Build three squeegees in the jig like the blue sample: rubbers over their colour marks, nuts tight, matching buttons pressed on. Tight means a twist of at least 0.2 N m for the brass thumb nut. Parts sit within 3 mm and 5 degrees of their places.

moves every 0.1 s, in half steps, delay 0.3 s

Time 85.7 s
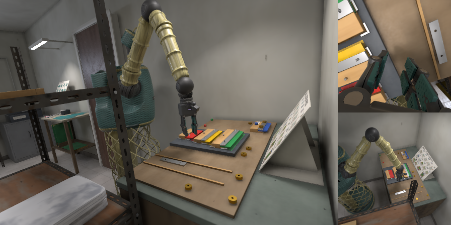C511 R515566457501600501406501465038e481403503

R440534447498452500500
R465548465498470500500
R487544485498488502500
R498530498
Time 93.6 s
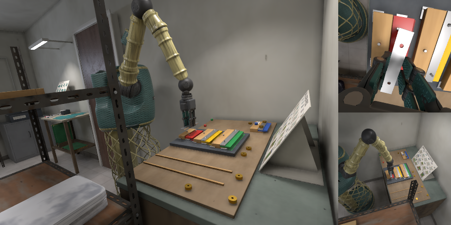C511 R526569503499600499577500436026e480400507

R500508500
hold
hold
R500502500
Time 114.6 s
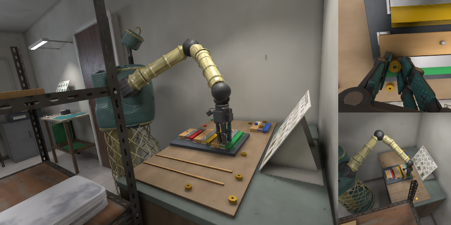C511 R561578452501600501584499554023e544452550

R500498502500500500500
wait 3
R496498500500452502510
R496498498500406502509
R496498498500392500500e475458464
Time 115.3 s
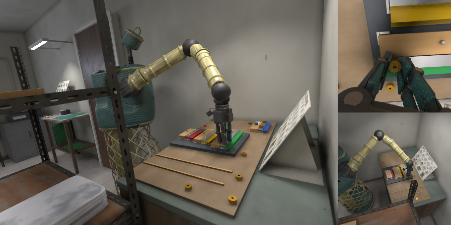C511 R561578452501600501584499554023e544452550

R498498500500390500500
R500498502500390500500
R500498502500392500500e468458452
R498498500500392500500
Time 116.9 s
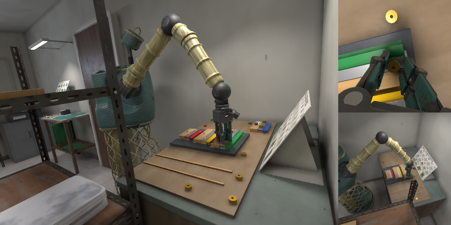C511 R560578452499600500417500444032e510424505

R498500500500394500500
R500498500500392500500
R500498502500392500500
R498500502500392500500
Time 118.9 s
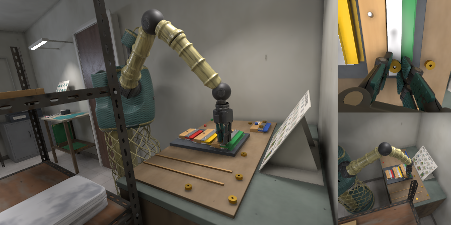C511 R561578452500600501540501408021e494425485

R496498498498608502500
R498498498498610502500
R498498498498610502500
R498498498498608502500
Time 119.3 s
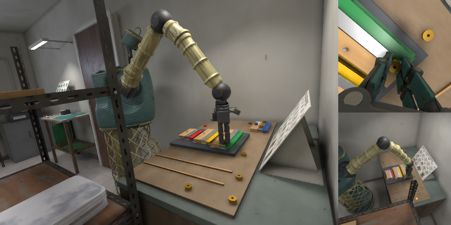C511 R561578452500600501459501409021e505424498

R496498498498608502500
R496498498500608502500
R496498498500610502500
R496498498498610504500
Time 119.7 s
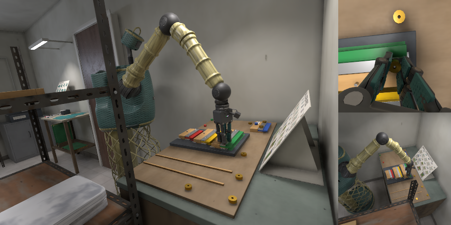C511 R561578452500600501405501469021e515426511

R496498498498608504500
R496498498498608502500
R496498498498610502500e550540568
R496498498500610502500
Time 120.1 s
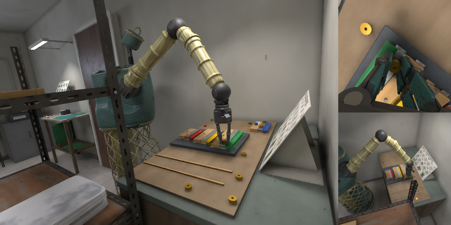C511 R561578452500600502413499550021e526431524

R496498498500608502500
R496498498498608504500e541550561
R496498498498608504500
R496498498498608502500
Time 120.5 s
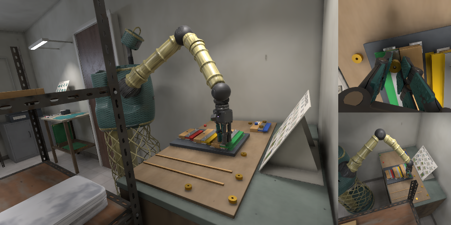C511 R561578452501600501478499598021e535439536

R496498498498610502500e530548546
R496498498500602502500
R496498498500562502500
R496498498498522502500
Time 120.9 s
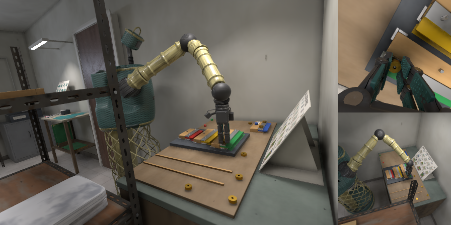C511 R561578452501600501557499582021e542449547

Re505510508
hold
hold
R496498498500452500511
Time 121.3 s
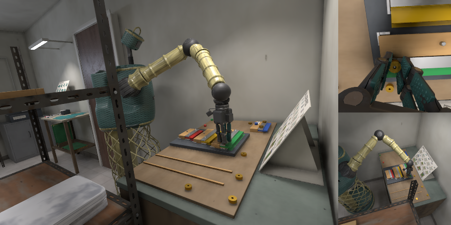C511 R561578452500600501584499554021e544452550

R496498498500406500500e482466471
R496498498500390500500
R500500502500390500500
R500498502500390500500
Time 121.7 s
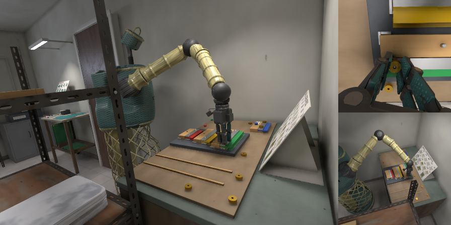C511 R561578452500600501569499572030e542449547

R500498500500388500500
R500498500500386500500e466460451
R500498502500386500500
R500498502500386500500
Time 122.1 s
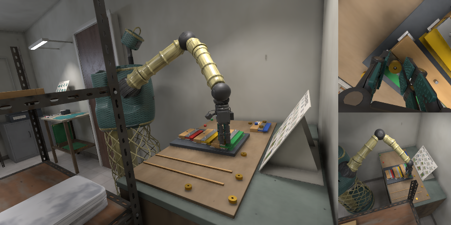C511 R560578452500600501492499600032e535439536

R498498500500386500500
R498500500500386500500
R500500502502386500500
R500498502502386500500
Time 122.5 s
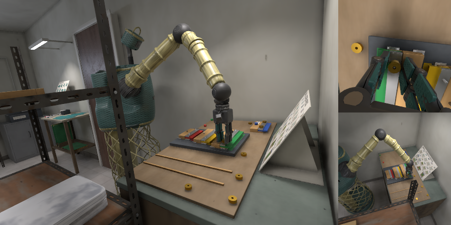C511 R560578452499600501418499557032e525431524

R500498502500386498500
R500498502500388498500
R500498500500388500500e455492443
R500500500500386500500
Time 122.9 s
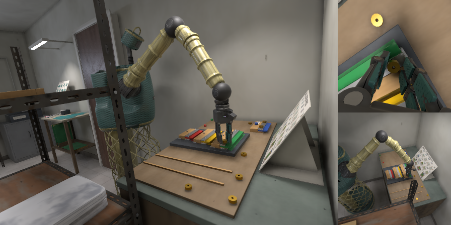C511 R560578452499600501404499474032e514425510

R500500502500386500500
R498498502500388500500
R500498502500388500500
R500500502500386500500
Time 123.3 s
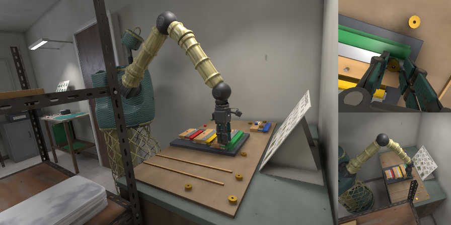C511 R560578452499600500458500409032e504424496

R500500500500386500500
R498500500500386500500
R500498500502390498500
R500498502502426498500
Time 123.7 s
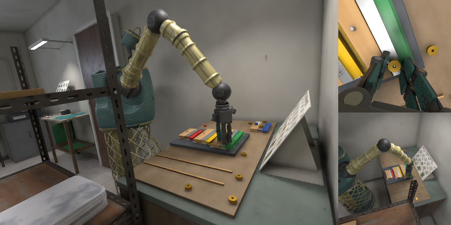C511 R560578452499600500542501409032e492426483

R500498500500472500500
hold
R500498504
hold
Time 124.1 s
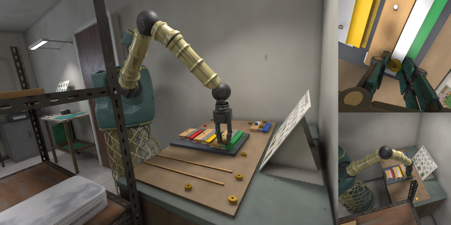C511 R560578452500600501589501455032e484429473

hold
R500500502500548500468
R500500502500598500500
R500498504500614500500
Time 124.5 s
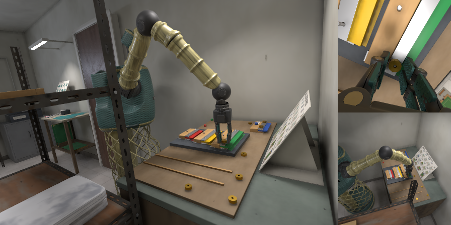C511 R560578452499600500589501455032e484429474

R500498502498614500500
R498498498500614502500
R500498498500614502500
R498498498498614502500
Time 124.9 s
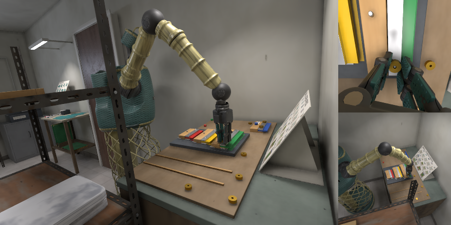C511 R560578452500600501540501408021e495425486

R498498498498614502500
R498498498498614502500
R498496498498614502500
R498496498498614502500
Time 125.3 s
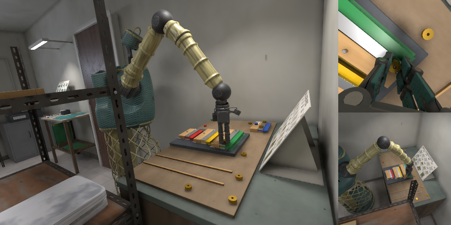C511 R561578452500600501455501410021e506424499

R498498498498608502500
R496498498498584502500
R496496498498560502500
R496496498498548502500
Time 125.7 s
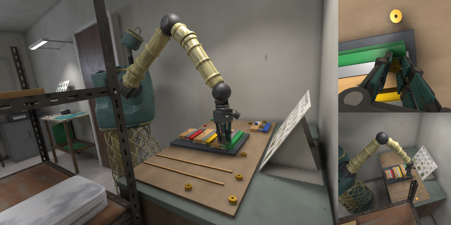C511 R561578452500600501403500476021e517426513

R496498498500544502500e527514534
R496498498500544502500
R496498498498546502500
R496498498498546502500
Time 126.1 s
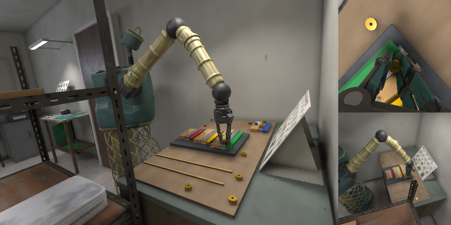C511 R561578452500600501403500523021e522429520

R496498498500544502500
R496498498500544502500
R496498498498544502500
R496498498498544502500
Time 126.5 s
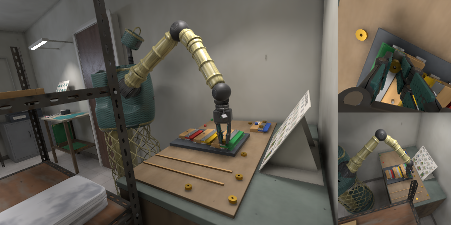C511 R561578452500600501416499555021e527432526

R496498498500544502500
R496498498500546502500
R496498498498546502500
R496496498498544502500
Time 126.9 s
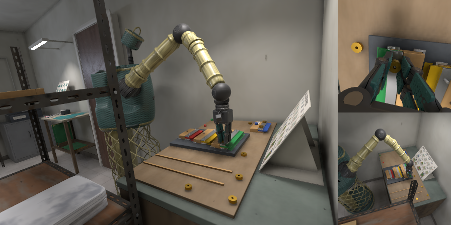C511 R561579452500600501440499580021e531435531

R496496498500544502500
R496498498500546500500
R496498498498544500500
R500498500500500500500
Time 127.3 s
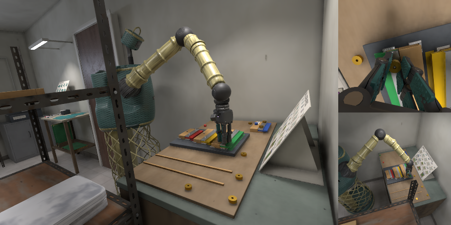C511 R561578452500600501470499595021e534438536

hold
R498498500
hold
hold
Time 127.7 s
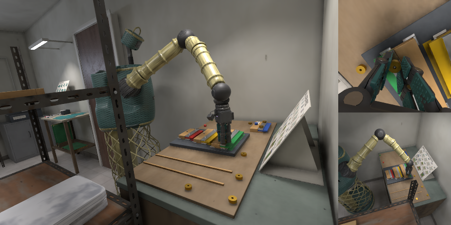C511 R561578452500600501484499599021e535439537

R498498500500502500500
R498498500500516500500
R496498500498532502500
R496498502498540502500
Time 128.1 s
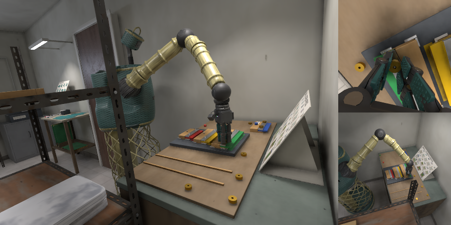C511 R561578452500600501483499599021e535439537

R498500502498538502500
R498500500500528500500
R498500500500518500500
R498500500500514500500
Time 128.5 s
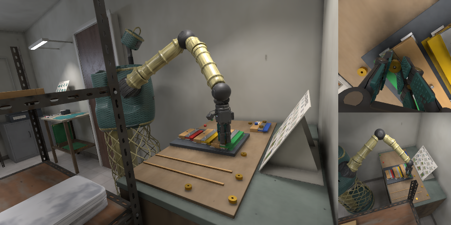C511 R561578452500600501505499600021e537442541

R498500500500514502500
R498500500500514502500
R498500500500512500500
hold
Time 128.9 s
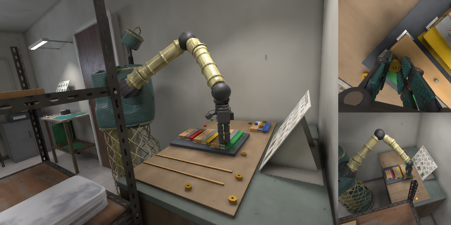C511 R561578452500600501517499598022e538443541

hold
R498500500500504500513
hold
hold
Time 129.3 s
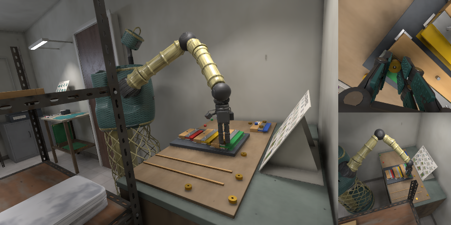C511 R561578452500600501523499597023e538443542

hold
R500486502e503500514
R500466502e497490518
R504450498498484500500e487474509
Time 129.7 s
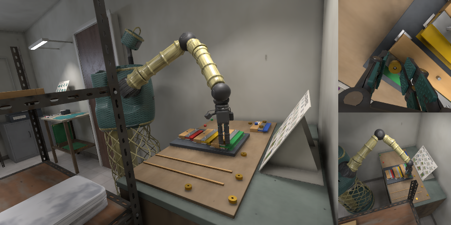C511 R560579452500600501524499597036e538443542

R509446491500456500500
R513458485500430500500
R517482481500414500500
R520496478500406500500
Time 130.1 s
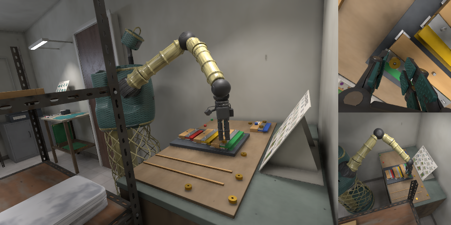C511 R561571452500600500515500599036e536438543

R520498478500404500500
R519498480500404500500e473484444
R519498480500404500500e473486444
R521500480500402500500e469488438
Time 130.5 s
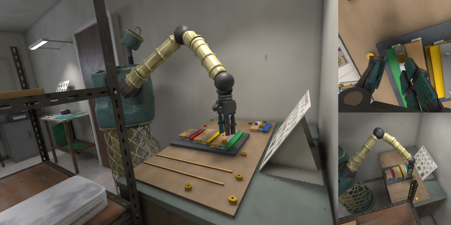C511 R565567447500600500451499587036e529432532

R521500480500402500500e467490436
R518498478500404498500e467492436
R519498480500404498500
R519500482500404500500
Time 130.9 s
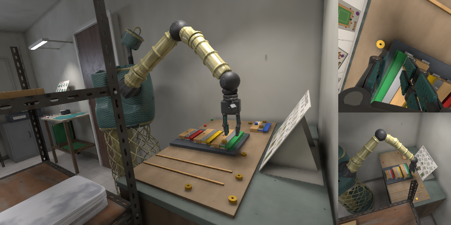C511 R569567443499600501405499530036e522429519

R521498480500404500500
R519510480500412500500
R515534485500426498500
R511548491500448498500
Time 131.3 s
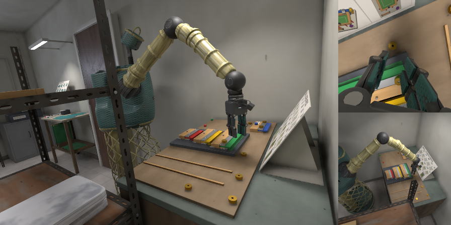C511 R573567438499600500409499458036e515429505

R504548498500476500500
R502532500500494500500
hold
hold
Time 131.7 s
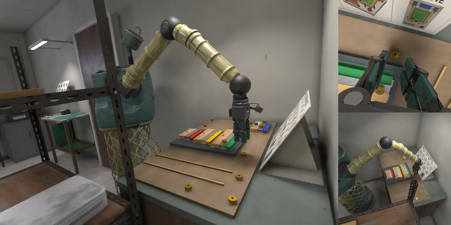C511 R576575435499600501439500421036e513435495

hold
hold
R500516502
R498532502
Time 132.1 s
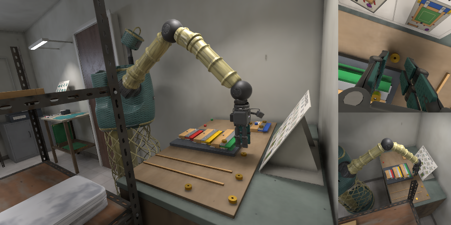C511 R576578435499600501440500420036e514436495

R498542500
R500544500
R500536502500502498500
R500524502
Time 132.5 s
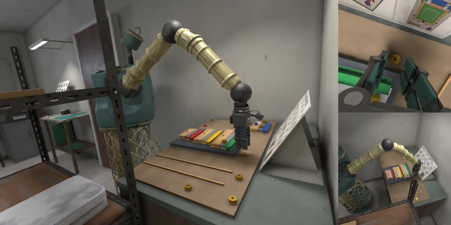C511 R576582435499600501440500420036e515440493

R500510502
hold
hold
hold
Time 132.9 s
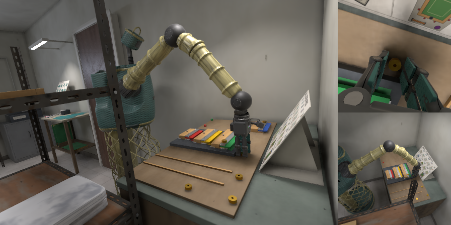C511 R576590435500600501439500421036e517444492

hold
hold
hold
R500498502
hold
hold
R500498502500500500464
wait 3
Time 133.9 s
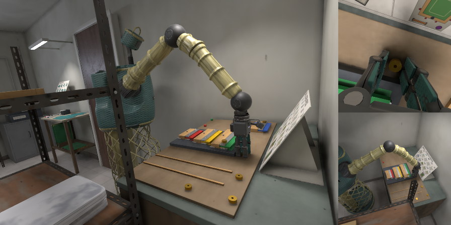C511 R576590435500600501439501421034e517444492

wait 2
R498486502
R498466502
R498438502500498500500
R496410504500494502500
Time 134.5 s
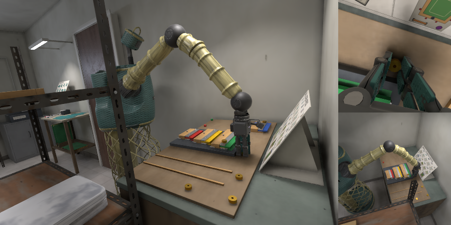C511 R576589435500600501439501421023e516443492

R482404522498476502500
R460422547498444500500
R441452567500420500500
R434478573502410500500
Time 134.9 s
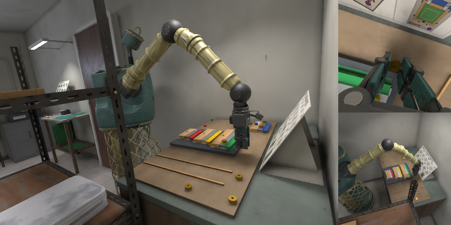C511 R576574435500600501443500418023e510431496

R434496575502404502500
R434502577500404502500
R432502580500404502500
R432498580502404500500
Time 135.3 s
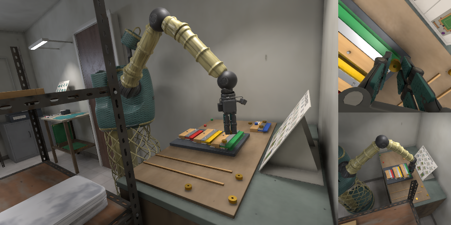C511 R563565450500600500500500400023e493417494

R436506575502410500500
R443520565500420500500
R460532547500442502500
R482536524502472502500
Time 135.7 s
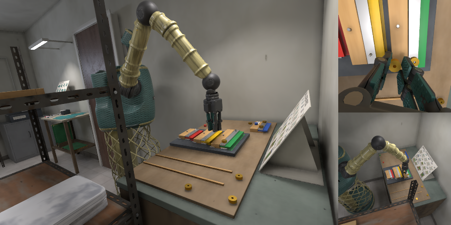C511 R549566467500600501567500426023e479411489

R495530508502492500500
R498516502500498500500
hold
hold
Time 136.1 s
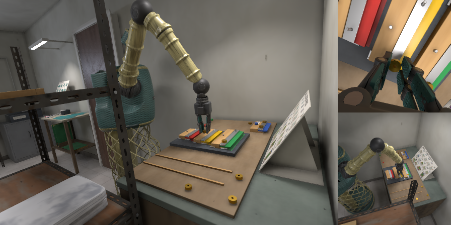C511 R542573476499600501589501454023e479413486

hold
R500502496
R497504492
hold
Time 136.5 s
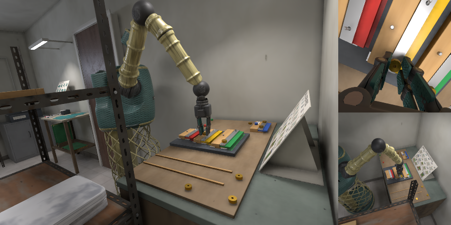C511 R541574476499600501589501455023e479413487

hold
R500498502
hold
hold
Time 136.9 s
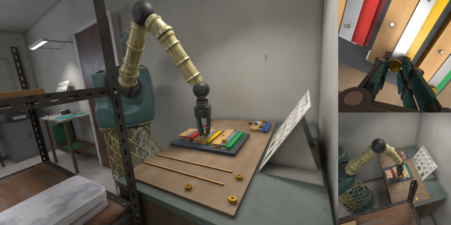C511 R541574475499600501589501454023e479414486

R500500500
R500502500
R500504500
R500504500
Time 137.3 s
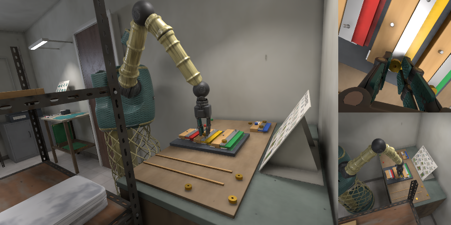C511 R541574475499600501589501454023e479414486

R500504502
R500504502
R500506502
R500508500
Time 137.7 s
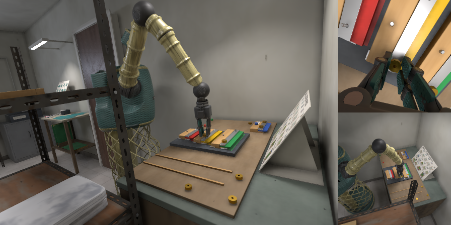C511 R541576475499600501589501454023e480414486

R500508500
R500506502
R500504502
R500498502
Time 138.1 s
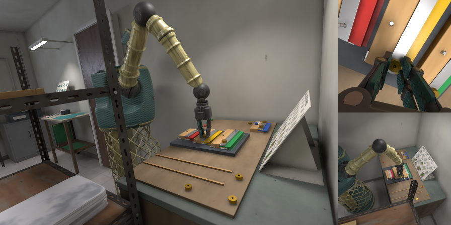C511 R541577475499600501589501455023e481415485

hold
hold
hold
hold
